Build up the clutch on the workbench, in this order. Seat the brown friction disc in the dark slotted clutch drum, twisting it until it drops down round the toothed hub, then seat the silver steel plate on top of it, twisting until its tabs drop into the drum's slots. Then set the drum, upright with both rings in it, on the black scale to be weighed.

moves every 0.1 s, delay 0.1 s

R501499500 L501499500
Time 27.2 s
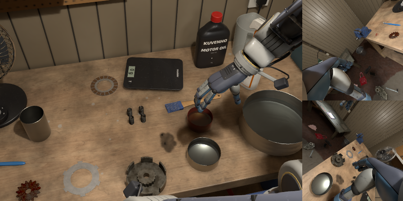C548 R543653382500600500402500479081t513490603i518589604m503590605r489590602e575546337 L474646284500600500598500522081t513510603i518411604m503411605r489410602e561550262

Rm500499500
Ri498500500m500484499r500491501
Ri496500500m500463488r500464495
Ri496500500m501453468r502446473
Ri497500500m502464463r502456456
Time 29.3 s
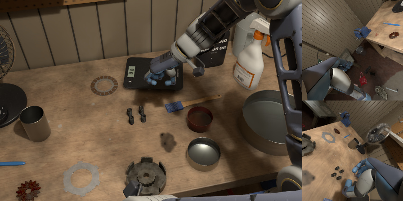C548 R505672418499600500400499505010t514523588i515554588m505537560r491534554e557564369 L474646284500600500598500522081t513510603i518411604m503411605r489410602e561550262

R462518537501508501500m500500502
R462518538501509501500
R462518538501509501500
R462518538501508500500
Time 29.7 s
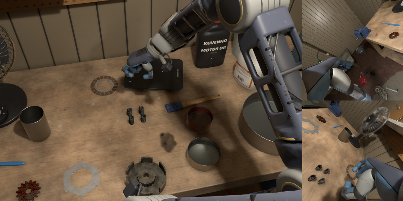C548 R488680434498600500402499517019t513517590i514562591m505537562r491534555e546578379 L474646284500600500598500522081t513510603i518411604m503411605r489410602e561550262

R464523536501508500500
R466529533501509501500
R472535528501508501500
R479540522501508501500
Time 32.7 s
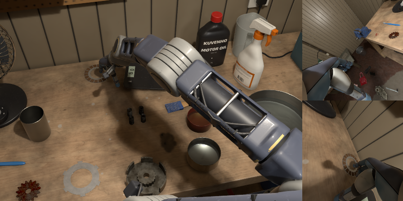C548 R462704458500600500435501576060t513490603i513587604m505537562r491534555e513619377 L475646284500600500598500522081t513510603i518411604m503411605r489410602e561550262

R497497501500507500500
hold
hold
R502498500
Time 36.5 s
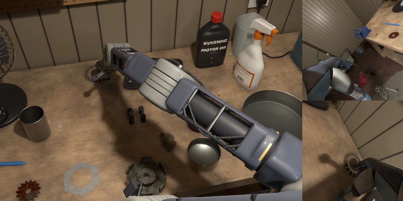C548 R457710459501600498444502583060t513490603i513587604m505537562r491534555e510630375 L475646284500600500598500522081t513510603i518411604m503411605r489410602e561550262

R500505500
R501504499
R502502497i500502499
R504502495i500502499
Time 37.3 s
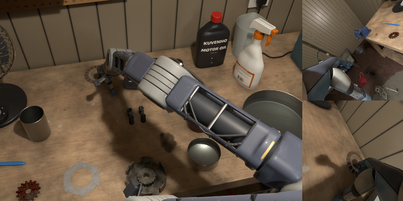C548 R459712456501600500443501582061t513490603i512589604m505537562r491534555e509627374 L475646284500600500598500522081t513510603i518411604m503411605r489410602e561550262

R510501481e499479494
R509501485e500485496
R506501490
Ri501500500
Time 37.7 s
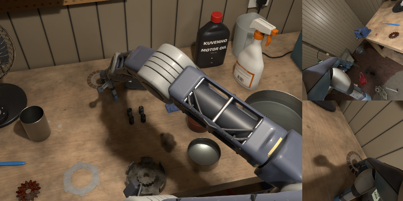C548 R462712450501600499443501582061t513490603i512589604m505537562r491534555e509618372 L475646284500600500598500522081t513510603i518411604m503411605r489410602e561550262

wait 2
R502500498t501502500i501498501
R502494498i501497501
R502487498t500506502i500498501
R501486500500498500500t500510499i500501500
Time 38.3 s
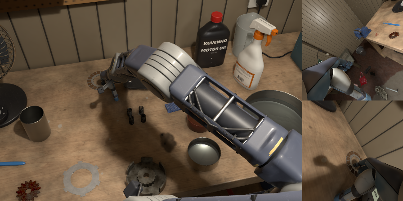C548 R463712449501600499443501582058t513491603i513588604m505537562r491534555e509616372 L475646284500600500598500522081t513510603i518411604m503411605r489410602e561550262

R501490501500496500500t500515492
R501492503500494501500t500512488
R500491505501493501500t500509488
R500494507501492501500t500510493
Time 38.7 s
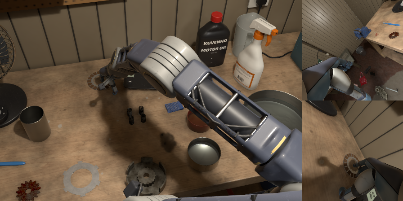C548 R463707450501600499439501579043t513506598i513588604m505537562r491534555e512612373 L475646284500600500598500522081t513510603i518411604m503411605r489410602e561550262

R499498509500491501500t500503500i500491502
R500500511500492501500t500511500i500474504m500500498r500500498
R499501510501492501500t500503498i499495499m499500500r500500501
R499502509501492501500i500497489m500500501r500500501
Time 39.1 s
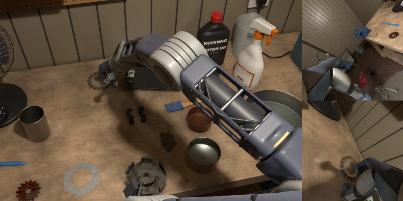C548 R462706454500600500430500571030t513514593i513576607m505537562r491534555e516614379 L475646284500600500598500522081t513510603i518411604m503411605r489410602e561550262

R500501510501493501500i500504488m500500501
R500501507500495500500i500496486
R501500504500498500500i500492492
Ri500492497
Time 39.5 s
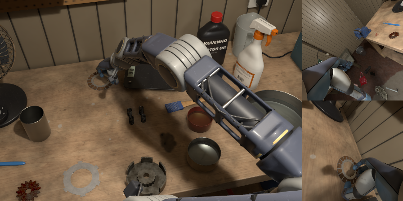C548 R461707458499600501423499564025t513516590i513571596m505537563r491534556e519619383 L475646284500600500598500522081t513510603i518411604m503411605r489410602e561550262

Rt501511498i501492500m500500498r500500498
Rt500501501i500497500m501500500r500499500
Rt501505499i502492496m500500499r500500499
Rt500495501i500500499m500500501r500500501
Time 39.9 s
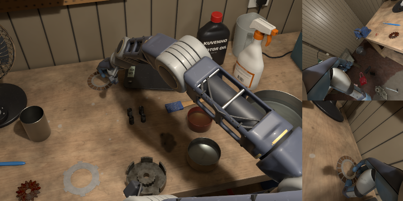C548 R461708458499600501423499563015t514522589i514562592m505537561r491534555e519620383 L475646284500600500598500522081t513510603i518411604m503411605r489410602e561550262

hold
hold
R500503499500502500500
R499509498500503501500
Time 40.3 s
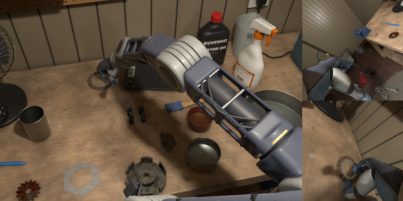C548 R461708458499600501423499563019t514518590i514561591m505537562r491534556e519620383 L475646284500600500598500522081t513510603i518411604m503411605r489410602e561550262

R499512498501503501500
R500512499
R500509499500501500500
R501505499
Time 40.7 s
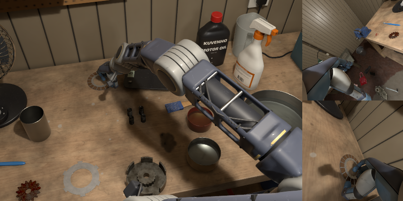C548 R461713457498600502425498566020t514517590i514562591m505537562r491534556e518623383 L475646284500600500598500522081t513510603i518411604m503411605r489410602e561550262

hold
hold
hold
R501500499
R502501499
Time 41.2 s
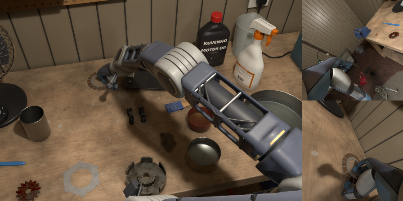C548 R460714457498600501426498567020t514517590i514562591m505537562r491534556e518624383 L475646284500600500598500522081t513510603i518411604m503411605r489410602e561550262

R502502499
R501502500
R501502499
R501502499i500501500
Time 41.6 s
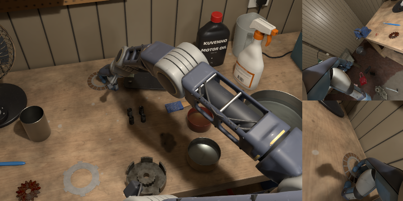C548 R461715457498600501426498567020t514517590i514561591m505537562r491534556e518625383 L475646284500600500598500522081t513510603i518411604m503411605r489410602e561550262

Rt501505500i501495500
R501502499
hold
Ri500496501
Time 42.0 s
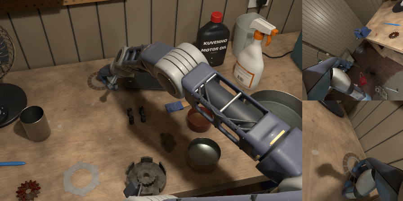C548 R461715457498600501426498567016t514519590i514558591m505537562r491534556e518625383 L475646284500600500598500522081t513510603i518411604m503411605r489410602e561550262

R501502499i499501501
Rt500499501i500500501
Rt500501500i500497500m500500499r500500499
Rt500503500i501495499m500500497r500500497
Rt500504499i501494498
Ri500496499m500500497
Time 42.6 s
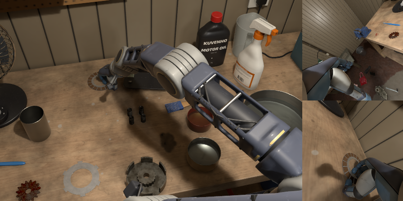C548 R460715457498600501426498567011t514522590i515555591m505537561r491534555e518625383 L475646284500600500598500522081t513510603i518411604m503411605r489410602e561550262

Rm500500497r500500498
Rt501504499i501495499r500500498
Rt501505499m500500497r500500498
R501497500
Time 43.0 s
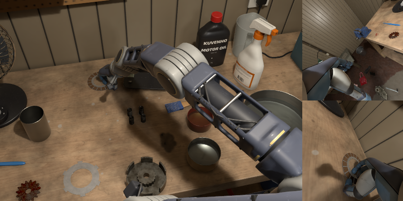C548 R461715457498600501426498567011t514523590i515555591m505537557r491534551e518625383 L475646284500600500598500522081t513510603i518411604m503411605r489410602e561550262

R501495499i501494498m500500498r500500498
R501489499i501493498m500500498
R501481499
R502470498500495500500t501506498i501493497m500501498r500501498
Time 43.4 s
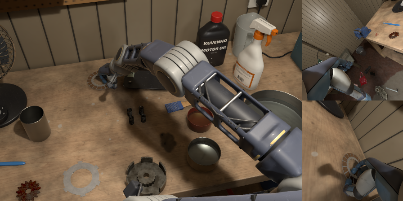C548 R461713457498600501426498567010t514523591i515554592m505537555r491534549e518624383 L475646284500600500598500522081t513510603i518411604m503411605r489410602e561550262

R503458495500486500500
R508453488500480500500
R514458476500477500500
R518470465500477501500r500501499
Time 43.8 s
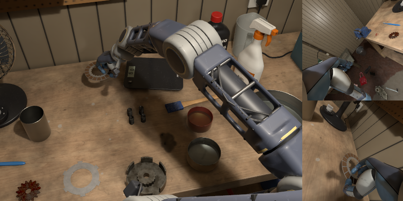C548 R463696453498600501413498549011t514523591i515554592m505538553r491535548e523610383 L475646284500600500598500522081t513510603i518411604m503411605r489410602e561550262

R522483457500477501500
R524493452499477500500e527468500
R524497451499477500500e523474499
R524499451499477500500
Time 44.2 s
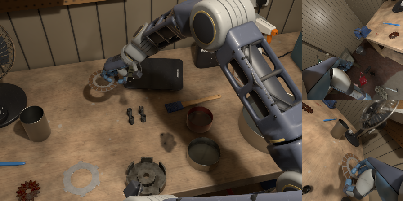C548 R471689435498600501401498517011t514523591i515554592m505538553r491536547e536593384 L475646284500600500598500522081t513510603i518411604m503411605r489410602e561550262

R525499452500477500500
R525500451500477500500
R525500451499477500500
R524500452499477500500
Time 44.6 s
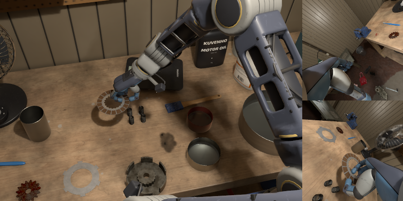C548 R481689414498600500402498482011t514523591i515554592m505538553r491536547e545584383 L475646284500600500598500522081t513510603i518411604m503411605r489410602e561550262

R524499452499477499500
R525499452499477499500
R524500452499477500500
R524504453499477500500
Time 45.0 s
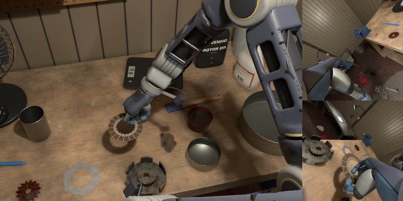C548 R491689393498600499413498450011t514523591i515554592m505538553r491536547e550578381 L475646284500600500598500522081t513510603i518411604m503411605r489410602e561550262

R523511454500477500500
R521519460500479500500e494507502
R517527468499481500500
R511528478499486500500
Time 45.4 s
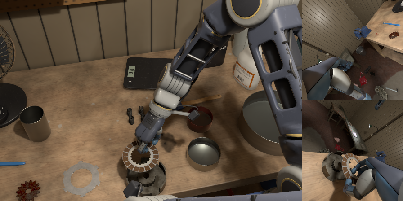C548 R500696375498600499434498425011t514523591i515554592m505538553r491536547e551577380 L475646284500600500598500522081t513510603i518411604m503411605r489410602e561550262

R507521489500494500500
R504512495
R502505498
hold
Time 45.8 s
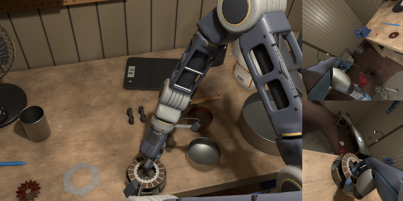C548 R502704370499600498441498419011t514523591i515554592m505538553r491536547e548584385 L475646284500600500598500522081t513510603i518411604m503411605r489410602e561550262

hold
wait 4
R500500500500498500500
R500502500499496499500
R500503500499494500500
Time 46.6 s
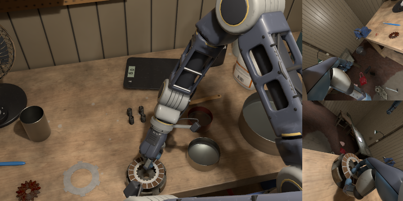C548 R502705370499600498443498418011t514523591i515554592m505538553r491536547e548585385 L475646284500600500598500522081t513510603i518411604m503411605r489410602e561550262

R500504500500495500500
R500505501500496500500
R499505500500497500500
R500504500500497500500
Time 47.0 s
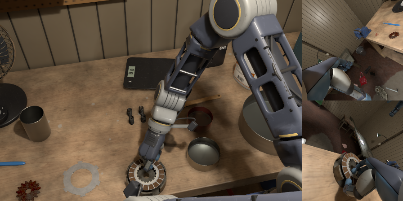C548 R502707371500600497449497414011t514523591i515554592m505538553r491536547e545587385 L475646284500600500598500522081t513510603i518411604m503411605r489410602e561550262

R501503500
R501502500500499500500
hold
hold
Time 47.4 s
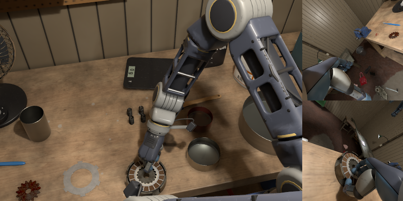C548 R502709370500600497451498413011t514523591i515554592m505538553r491536547e543589386 L475646284500600500598500522081t513510603i518411604m503411605r489410602e561550262

hold
R501499500t501505498i501495497r500500501
Rt500500499i500500498m500499504r500499504
Rt499496501i499506499m500498507
Rt499494500i499507500m500500506r500498506
Rt499494500i499508500m500500505r500499506
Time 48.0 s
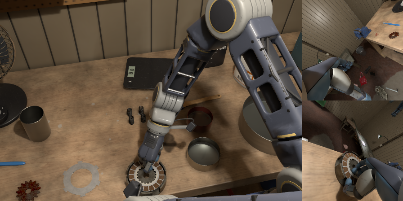C548 R502709371500600497451498413011t514522590i514555591m505536556r491535550e543589386 L475646284500600500598500522081t513510603i518411604m503411605r489410602e561550262

Rm500500504
Rt500499500i500501500
Rm500500501
hold
